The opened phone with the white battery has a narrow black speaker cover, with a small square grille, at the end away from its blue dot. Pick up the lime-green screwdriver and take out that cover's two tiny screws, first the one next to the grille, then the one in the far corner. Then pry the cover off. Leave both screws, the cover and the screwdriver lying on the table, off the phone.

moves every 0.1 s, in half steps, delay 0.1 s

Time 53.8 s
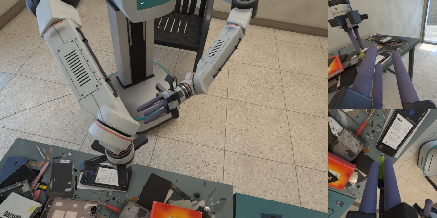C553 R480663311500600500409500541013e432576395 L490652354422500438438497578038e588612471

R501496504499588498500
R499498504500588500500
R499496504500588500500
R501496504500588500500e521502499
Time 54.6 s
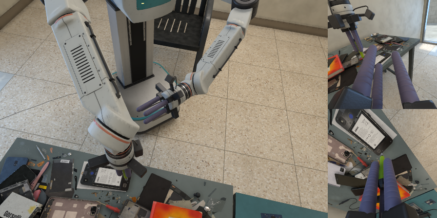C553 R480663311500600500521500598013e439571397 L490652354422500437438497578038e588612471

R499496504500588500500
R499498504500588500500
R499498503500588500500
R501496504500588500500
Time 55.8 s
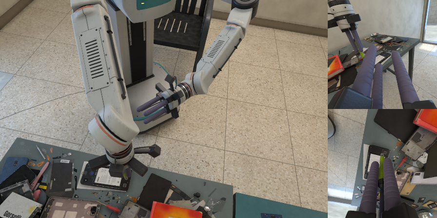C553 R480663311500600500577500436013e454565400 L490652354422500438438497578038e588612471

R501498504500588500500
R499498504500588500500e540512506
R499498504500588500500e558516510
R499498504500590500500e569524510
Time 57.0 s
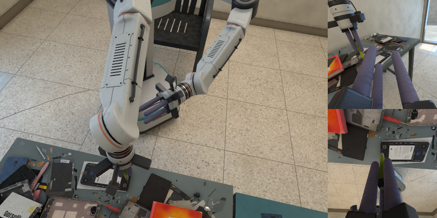C553 R480663311500600500424500435013e481574407 L490652354422500437438497578038e587612471

hold
R501502502
R503506501
R501506502
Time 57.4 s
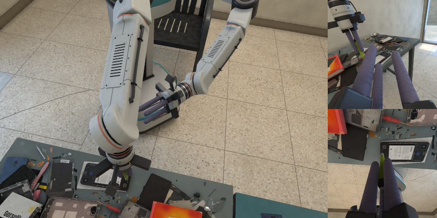C553 R480664311500600500423500436013e481574407 L490652355422500437438497578038e588612471

R501504504
R499506504e503516497
R499508504499492498500e501514497
R499510503500462500500e479502488
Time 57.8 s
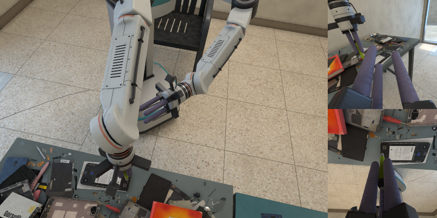C553 R480664311500600500424500435013e481575406 L490652355422500438438497578038e587612471

R501510504500428500500e459486484
R499510504500412500500e447480482
R499510504500406500500e439482481
R499510504500404500500e434488478
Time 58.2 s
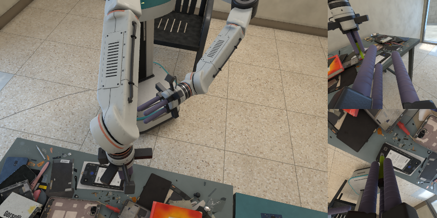C553 R480664311500600500468500405013e474570405 L490652355422500438438497578038e587612471

R501510504500406500500e432494479
R501508504500408500500e439502481
R499508504502408499500
R499508504502410499500
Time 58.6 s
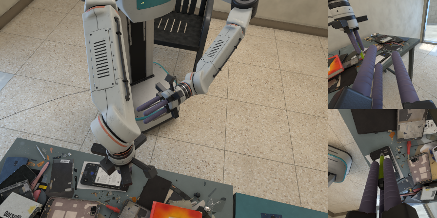C553 R480664310499600499537499407013e461566402 L490652355422500437437497578038e587612471

R500508506500410500500
R500508506500410500500
R500508506502410499500
R499508504502410499500
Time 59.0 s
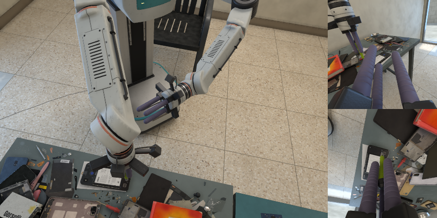C553 R481664310500600499587500451013e455566401 L490652355422500437438497578038e587612471

R497508505500410500500
R498508507500408500500
R500508506501408502500
R499508504501410502500
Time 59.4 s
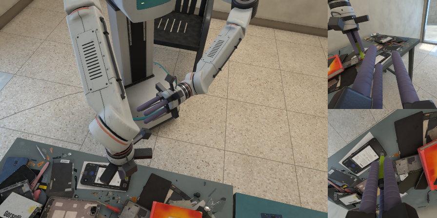C553 R481664311500600499598500518013e450566399 L490652355422500438438497578038e587612471

R499508504502410499500
R497508505502410499500
R497508505500410500500
R498508507501410502500
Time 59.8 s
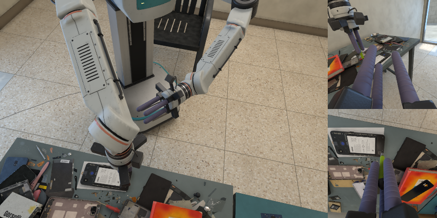C553 R481664310501600500565500576013e446568398 L490652355422500437438497578038e587612471

R500508506501410502500
R499508504501410502500e482528489
R499508504500408500500
R497508505500410500500
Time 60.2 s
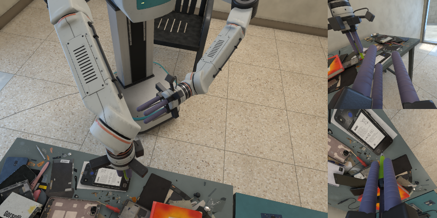C553 R481664311500600500503500600013e441571397 L490652355422500437437497578038e587612471

R499508504500410500500
R499508504501410502500
R499508504500410500500
R499508504500410500500
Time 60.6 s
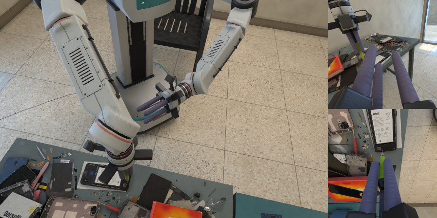C553 R481664311500600500439500579013e437573396 L490652355422500437438497578038e587612471

R497508505500410500500
R499508504500410500500e489532491
R499508504501412502500e487538492
R499508504501416502500
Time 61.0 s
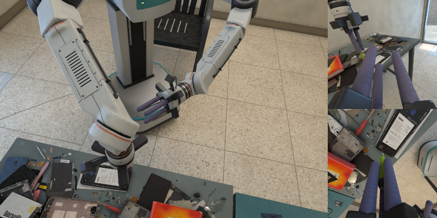C553 R481664311501600500403501524013e433577395 L490652355422500437437497578038e587612471

R497508503500418500500
R499508504498416501500
R499508504498418501500
R499508503500444500500
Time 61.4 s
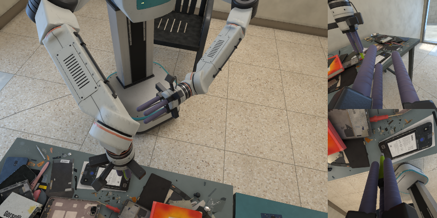C553 R481664311500600499407500462013e430580394 L490652355422500437438497578038e587612471

R499508503500476500500
hold
R499508504
hold
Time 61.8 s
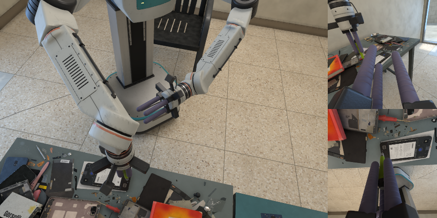C553 R480664311500600499416500447013e429581394 L490652355422500437438497578038e587612471

R499500504
R499490504500502500500
R499488504500530500500
R501488504500564500500
R501492504500580500500
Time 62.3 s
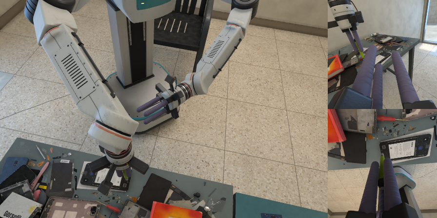C553 R480663311500600500411500455013e429580394 L490652354422500438438497578038e587612471

R501496504500584500500e520498497
R501496502502586499500
R499498503502586499500
R501496504500586500500
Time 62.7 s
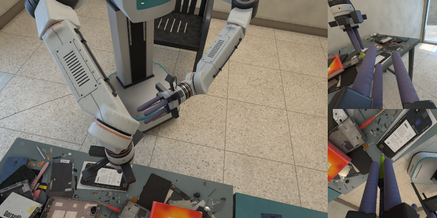C553 R480663311500600500401500517013e431577395 L490652355422500437437497578038e588612472

R501496504500588500500
R501496504500588500500
R499498504500590500500
R499498504500588500500e519500500
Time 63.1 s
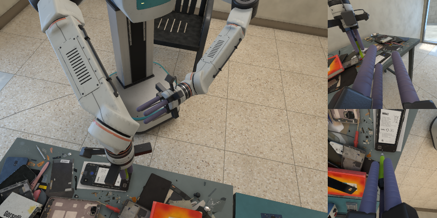C553 R480663311500600500434500575013e435574396 L490652355422500438438497578038e588612471

R499496504500588500500
R499496504500588500500
R501496504500588500500
R501496504500588500500
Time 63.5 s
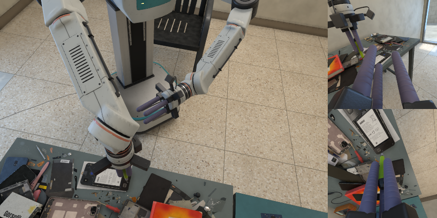C553 R480663311500600500496500600013e438571397 L490652354422500438438497578038e588612471

R501496502500588500500
R499498503502590499500
R499498504502588499500
R499498504500588500500
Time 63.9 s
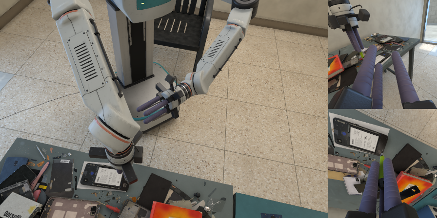C553 R480663311500600500560500580013e443568398 L490652355422500437438497578038e588612471

R501496504498588501500e519502500
R501496504500588500500
R499496504500588500500
R499498504500588500500
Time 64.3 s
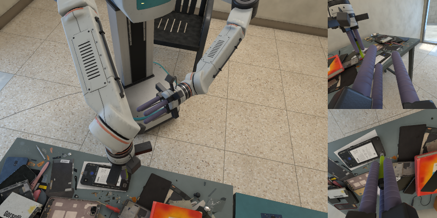C553 R480663311500600500597500524013e447567399 L490652355422500437438497578038e588612471

R501496504500588500500
R501496502500588500500
R501496502500588500500
R499498504500588500500
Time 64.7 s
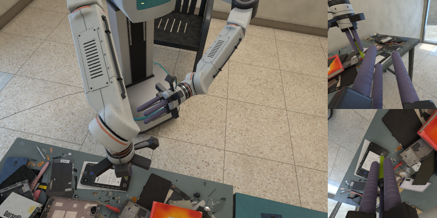C553 R480663311500600500591500458013e452565400 L490652355422500437438497578038e588612471

R499498504500588500500
R501496504500588500500
R501496504500588500500e539512504
R499498504500588500500e558516508
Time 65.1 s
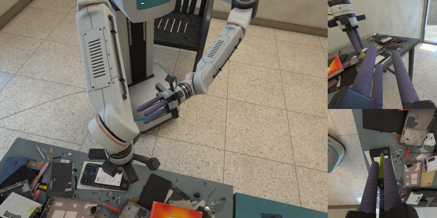C553 R480663311500600500544500410013e457565401 L490652355422500437438497578038e588612471

R499498504500590500500e567524511
R501498504500594500500e567532511
R501498504500594500500e564540508
R501498504500592500500e558544508
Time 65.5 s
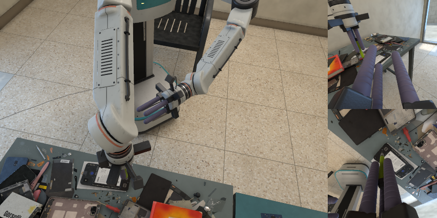C553 R480663311501600500475500403013e471567405 L490652355422500438438497578038e588612471

R501498504500588500500e546546504
R501496504500558500500
hold
hold
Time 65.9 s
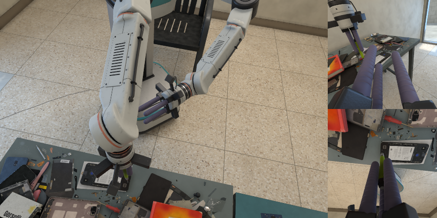C553 R481663311500600500425500434013e481573407 L490652354422500438438497578038e588612471

R499498503500500500500
hold
hold
R501500504
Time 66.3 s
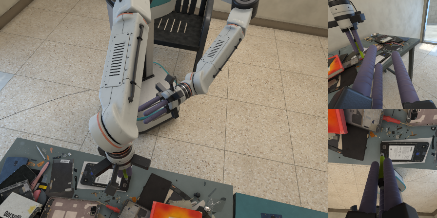C553 R480663311500600500424500435013e481574407 L490652355422500437438497578038e588612471

R501504502e501522491
R501506502
R501504502
R501506504
